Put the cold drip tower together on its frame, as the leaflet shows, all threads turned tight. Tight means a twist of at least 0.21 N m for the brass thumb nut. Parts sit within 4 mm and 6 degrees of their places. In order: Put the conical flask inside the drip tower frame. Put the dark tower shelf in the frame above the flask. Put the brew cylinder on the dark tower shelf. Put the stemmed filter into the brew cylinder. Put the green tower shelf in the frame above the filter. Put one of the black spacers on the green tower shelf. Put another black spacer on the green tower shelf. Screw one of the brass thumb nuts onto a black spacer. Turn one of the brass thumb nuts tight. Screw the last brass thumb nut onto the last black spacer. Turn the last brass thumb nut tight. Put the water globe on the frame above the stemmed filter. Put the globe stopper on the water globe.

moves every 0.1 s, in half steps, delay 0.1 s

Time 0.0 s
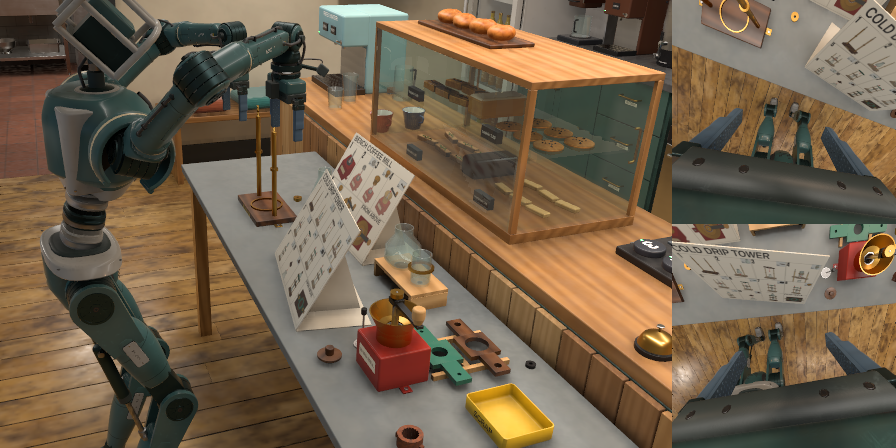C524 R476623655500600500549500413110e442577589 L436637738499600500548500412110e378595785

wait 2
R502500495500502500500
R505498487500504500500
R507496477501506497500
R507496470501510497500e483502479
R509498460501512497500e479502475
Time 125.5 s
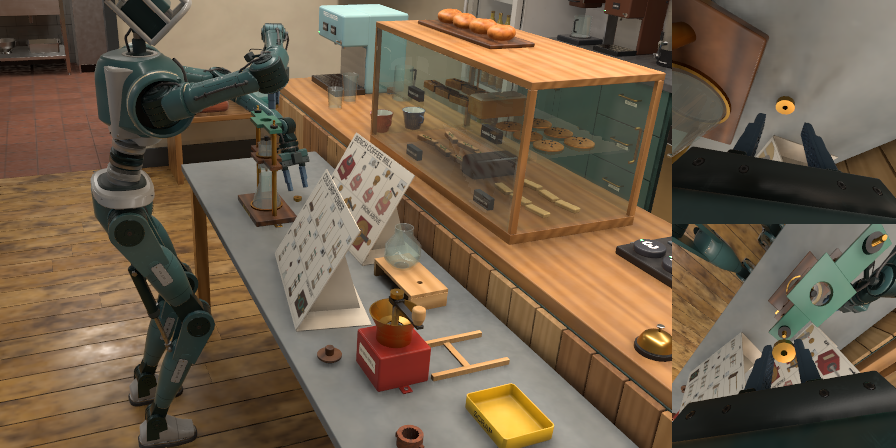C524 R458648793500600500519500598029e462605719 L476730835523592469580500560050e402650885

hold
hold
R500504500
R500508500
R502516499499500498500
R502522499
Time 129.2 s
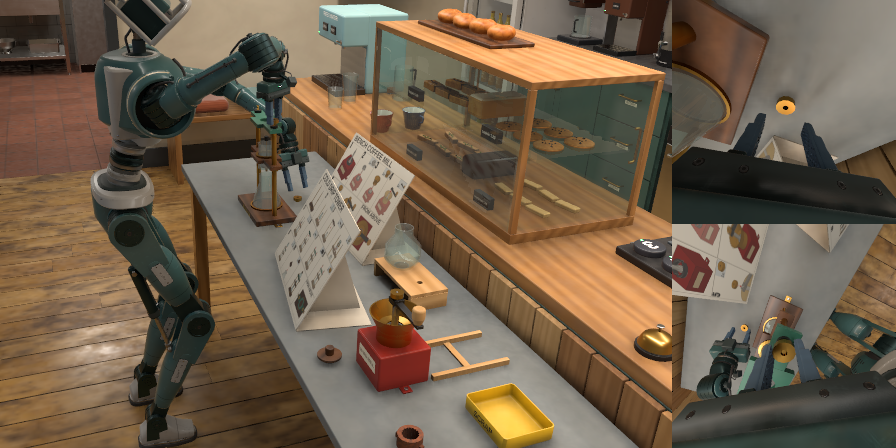C524 R458658793500600501430500428029e454588720 L476730835523592469580500560050e402650885

R501502502502570499500
R501502502502528499500
hold
hold
R501502502502498499510
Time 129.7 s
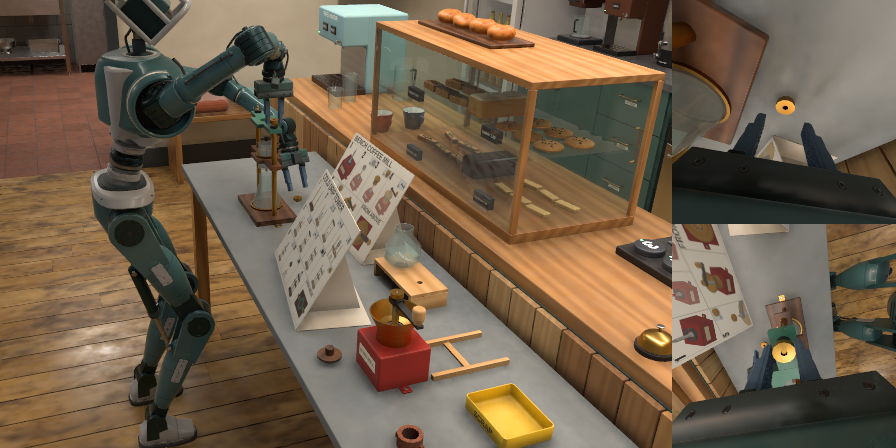C524 R458658793500600501407500463029e453586720 L476730835523592469580500560050e402650885

R501502502502498499509
hold
hold
R500498500500492500500
R500500500499456498500e504506498
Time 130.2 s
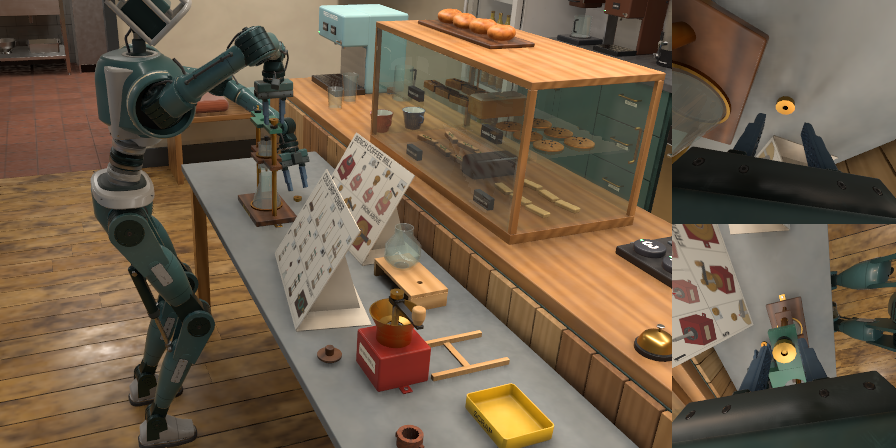C524 R458659793500600501407501462038e453586720 L476730835523592469580500560050e402650885

R500500500499416498500
R500500500500396500500
R500500500498392501500e515526495
R500500500498390501500
R500500500500390500500
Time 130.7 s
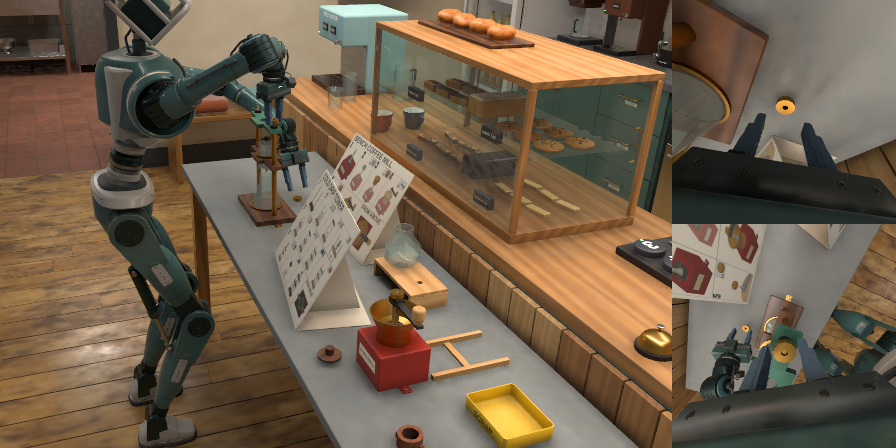C524 R458659793500600501461501408038e456592719 L476730835523592469580500560050e402650885

R502500499500392500500e512522497
R499502498499392498500
R498500501499390498500
R500500500498390501500 L500502500
R502500499498390501500e508518503
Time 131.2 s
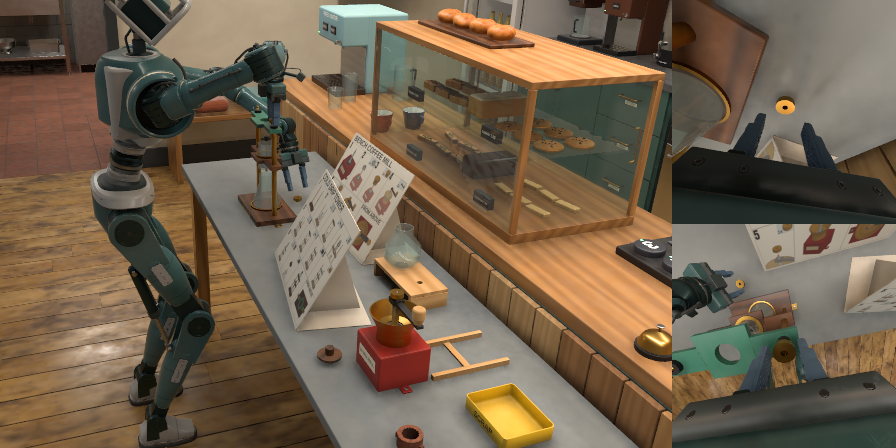C524 R458658793500600501555500417038e460599718 L476730835523592469580500560050e402650885

R500502500500392500500
R498500501500392500500
R500500500500390500500e507518501
R502500499499390498500
R500500500499392498500
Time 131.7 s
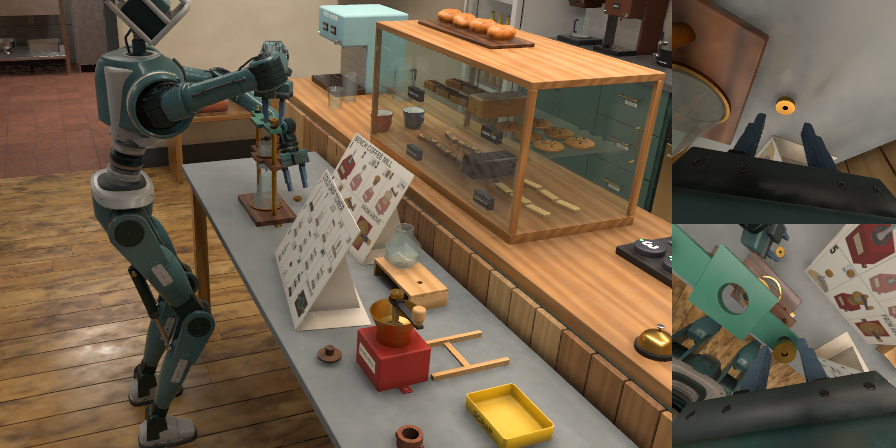C524 R458659793500600500600500499038e462604718 L476730835523592469580500560050e402650885

R498500501498392501500
R500500500498392501500e505514502
R500502500500390500500
R500500500500390500500
R500502500500390500500e504516500
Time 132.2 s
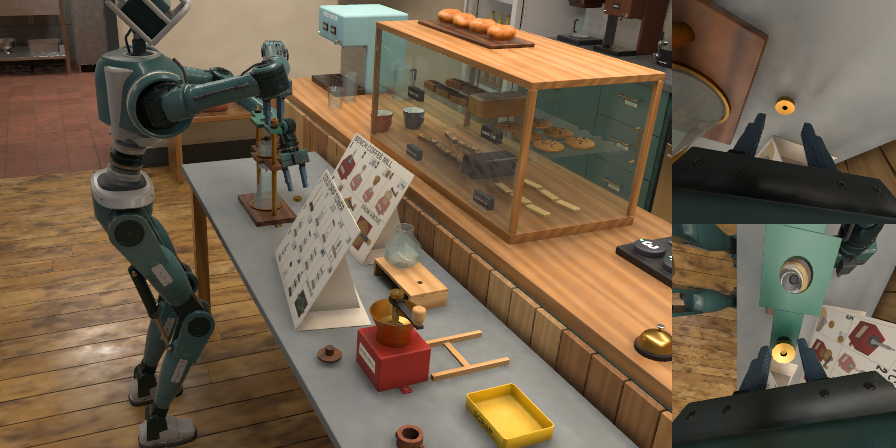C524 R458659793501600500556500583038e463609719 L476730835523592469580500560050e402650885

R500500500500392500500
R500500500500392500500
R500500500500390500500e504514503
R500500500499390498500
R500500500499398498500
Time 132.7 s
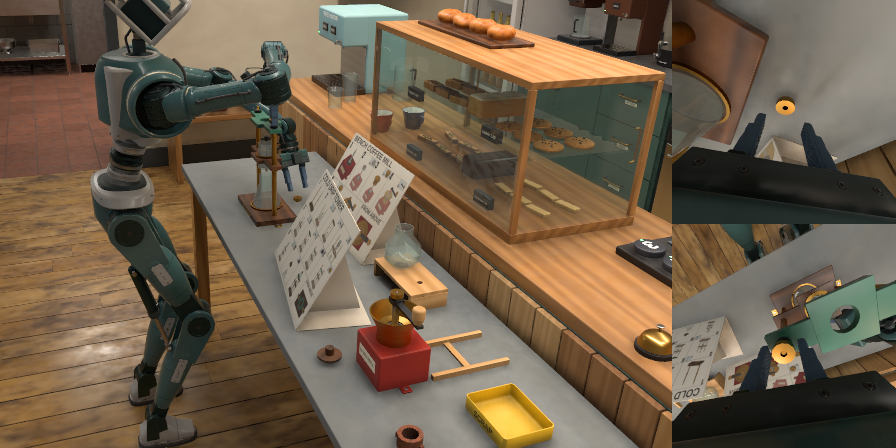C524 R458659793501600500462500593038e464612719 L476730835523592469580500560050e402650885

R500500500500434500500
hold
R500500500500496500500
R500500500500500500479
hold
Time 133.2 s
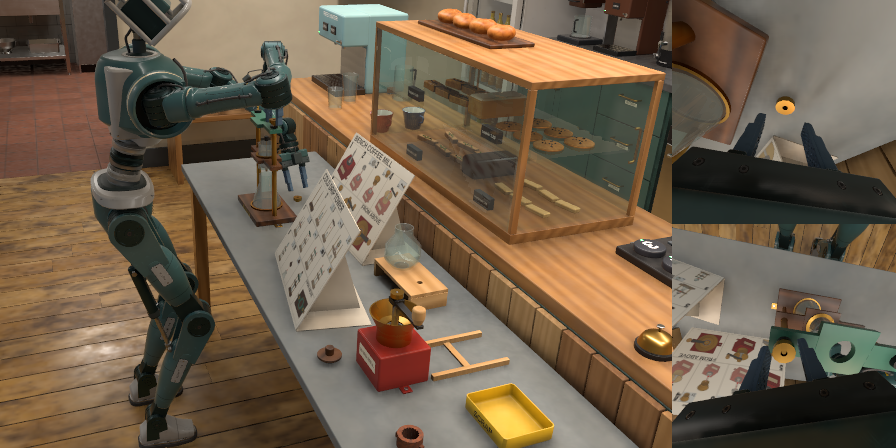C524 R458659793501600501430500571038e465614719 L476730835523592469580500560050e402650885

hold
hold
R500500500500508500500
R500500500500546500500e497488499
R500500500500586500500
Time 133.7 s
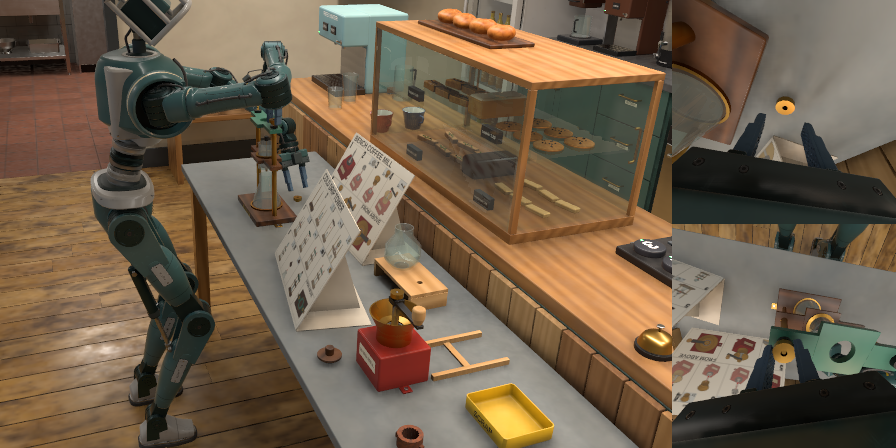C524 R458659793501600501434500575027e465613719 L476730835523592469580500560050e402650885

R500500500500608500500
R500500500500612500500e496482500
R500500500502612499500
R500500500502612499500
R500500500502612499500e495482498
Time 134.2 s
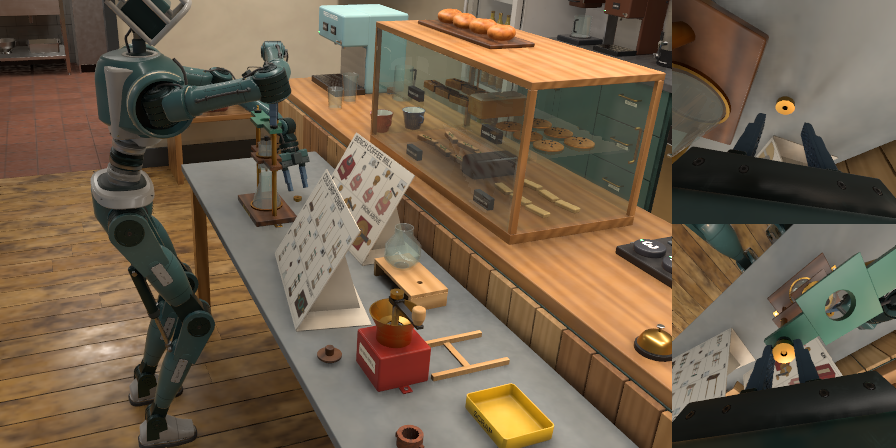C524 R458659793501600500523500597027e464610719 L476730835523592469580500560050e402650885

R500500500502614499500
R500500500502612499500e493480499
R500500500502612499500
R500500500502612499500e492478497
R500500500502614499500
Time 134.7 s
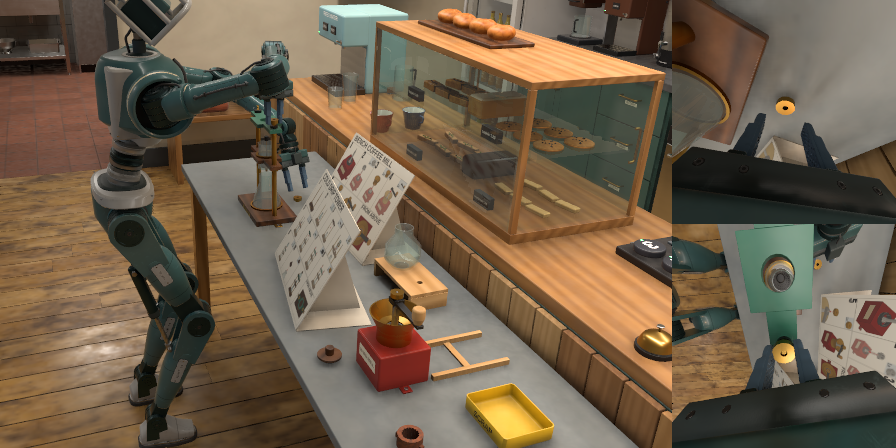C524 R458659793500600499595500532027e462604718 L476730835523592469580500560050e402650885

R500500500502612499500
R500500500502612499500e492480497
R501500502502612499500
R501500502501612497500
R501500502501614497500e489476501
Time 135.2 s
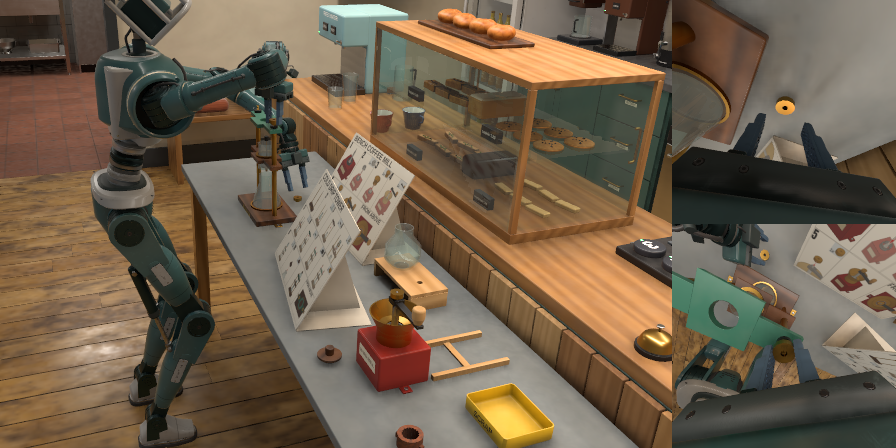C524 R458659793499600500578500437027e460600718 L476730835523592469580500560050e402650885

R501500502502614499500
R501500502502612499500e487474500
R501500502502612499500
R501500502502612499500
R501500502502612499500e486472503
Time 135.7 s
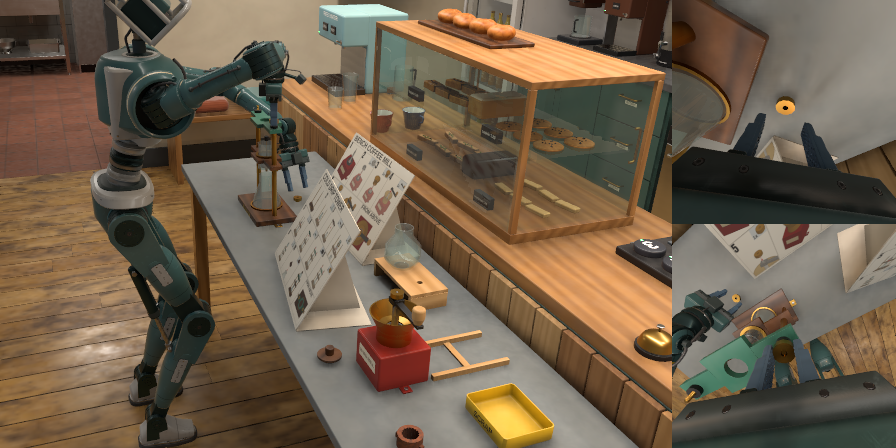C524 R458659793500600501488501401027e457594719 L476730835523592469580500560050e402650885

R501500502502614499500
R501500502501614497500
R501500502502612499500e481468507
R501498502502604499500
R501498502501568497500
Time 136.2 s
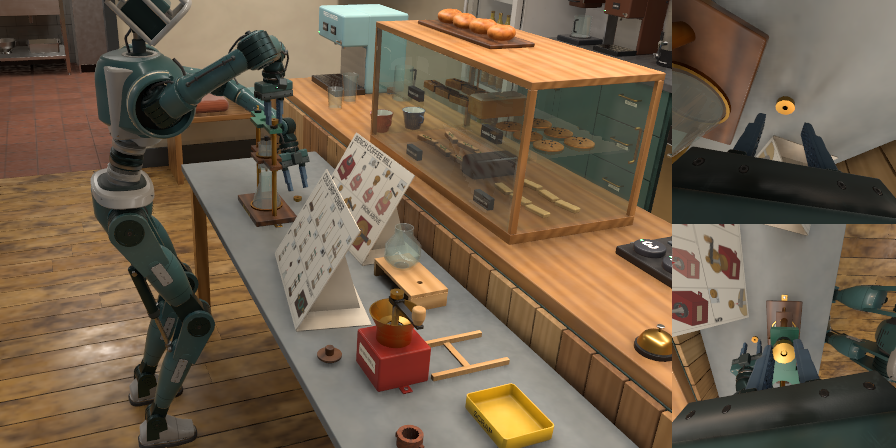C524 R458659793500600501410500457027e453586720 L476730835523592469580500560050e402650885

hold
hold
hold
R501498502502500499511
hold
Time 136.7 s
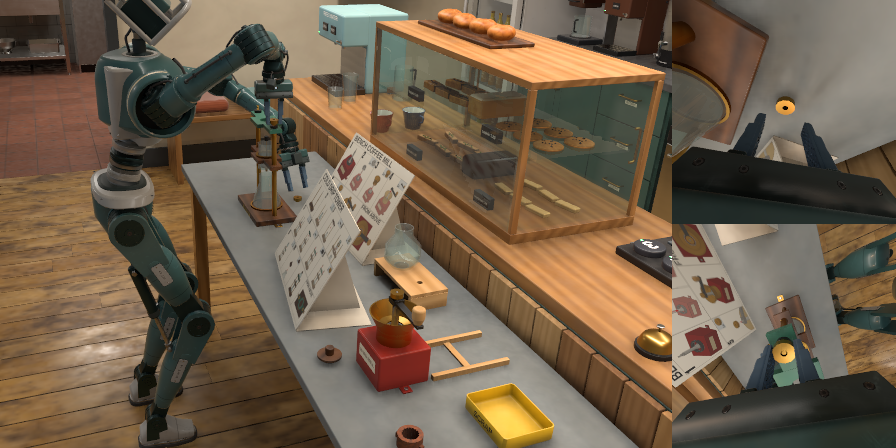C524 R458659793500600501403500477027e452585720 L476730835523592469580500560050e402650885

R500500500499500498500
hold
R499502498500476500500
R499500498500434500500
R502500499498404501500e514524493
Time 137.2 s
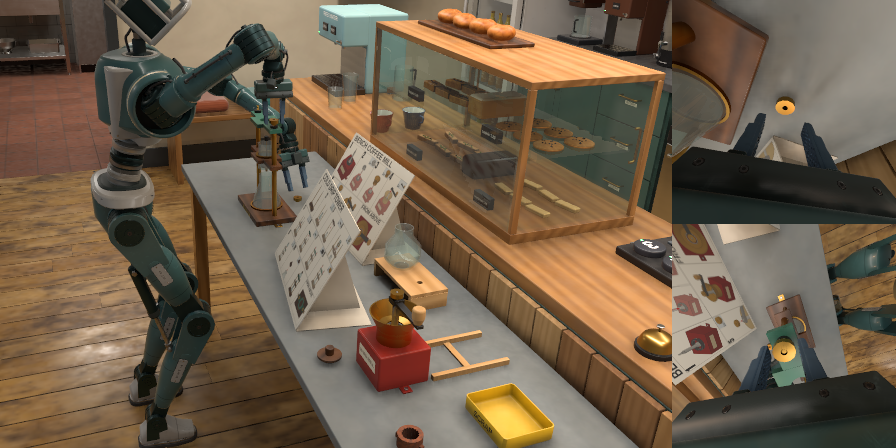C524 R458659793501600501406501466038e453587720 L476730835523592469580500560050e402650885

R500500500498392501500
R500502500500390500500
R500502500500390500500e515526495
R500500500500392500500
R500500500499392498500
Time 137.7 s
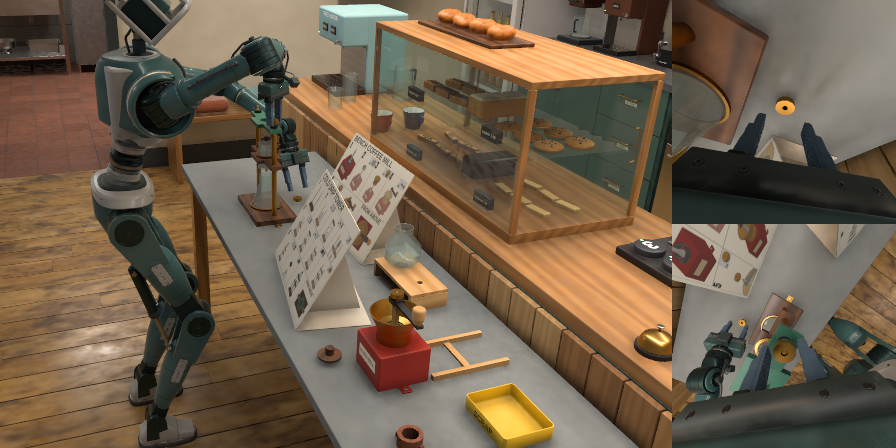C524 R458659793500600501475501403038e457594718 L476730835523592469580500560050e402650885

R500500500499392498500e511522499
R500500500498390501500
R500500500498392501500
R500502500500390500500e509520500
R500500500500390500500
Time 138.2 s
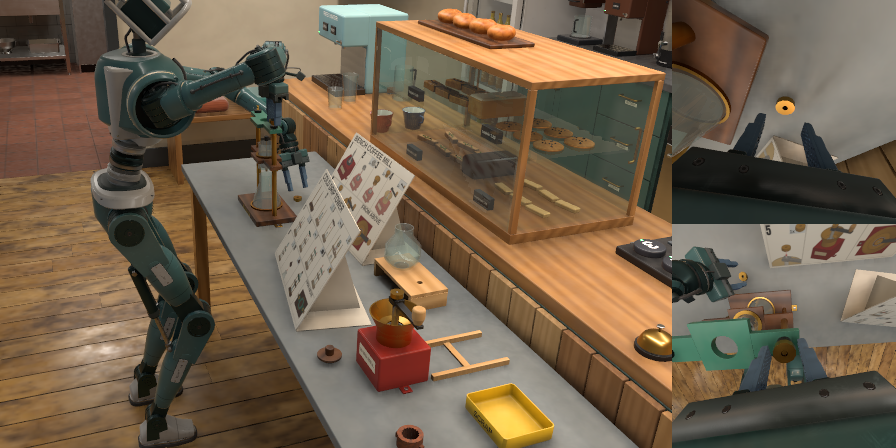C524 R458659793500600500566500425038e460600718 L476730835523592469580500560050e402650885

R500500500500392500500
R500500500499392498500e507518501
R500500500499392498500
R500500500498390501500
R500500500498390501500e505516502
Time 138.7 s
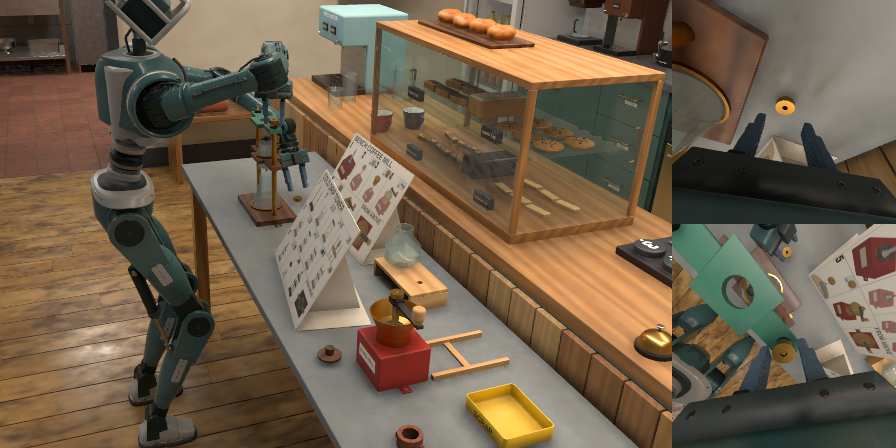C524 R458659793501600500599499514038e462605718 L476730835523592469580500560050e402650885

R502502499500390500500
R500500500500392500500
R500500500500392500500e504514500
R500500500499390498500
R500500500499390498500
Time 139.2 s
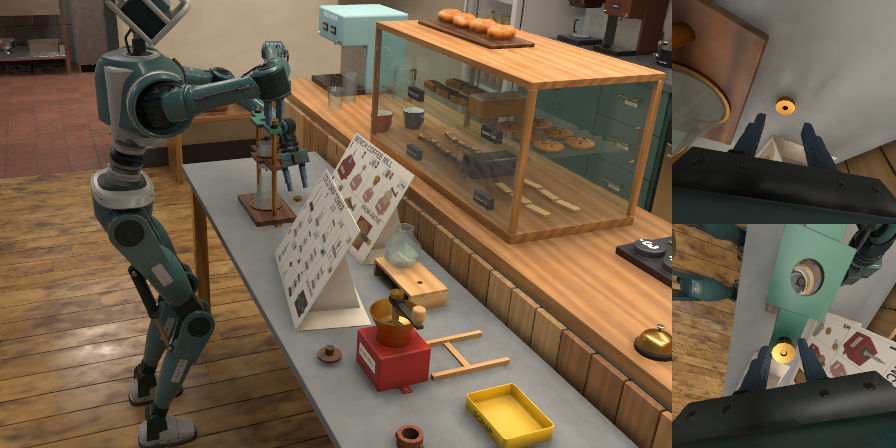C524 R458659793501600500544499590038e464609718 L476730835523592469580500560050e402650885

R498502501500390500500e504516500
R500500500500392500500
R500500500500392500500
R500500500498390501500e503512501
R500502500498390501500
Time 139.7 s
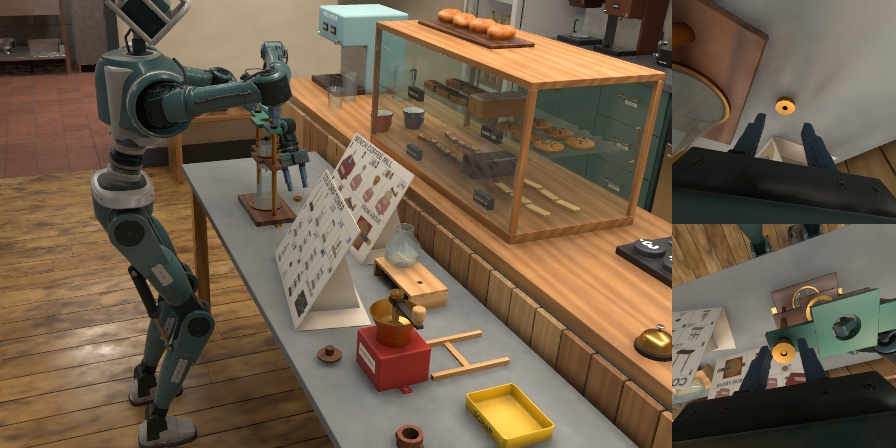C524 R458659793501600501450500586038e465613719 L476730835523592469580500560050e402650885

R500500500500414500500
R500500500500456500500
hold
hold
R500500500500502500479
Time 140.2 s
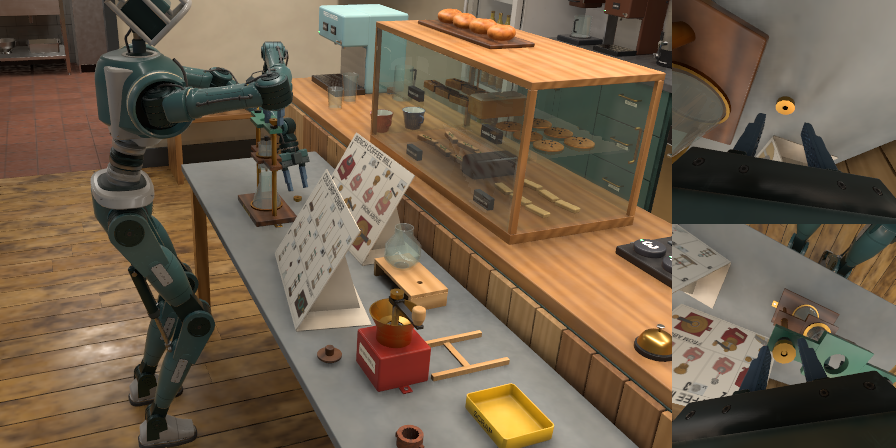C524 R458659793501600500414501552038e465615719 L476730835523592469580500560050e402650885

hold
hold
hold
hold
hold
R500500500502524499500
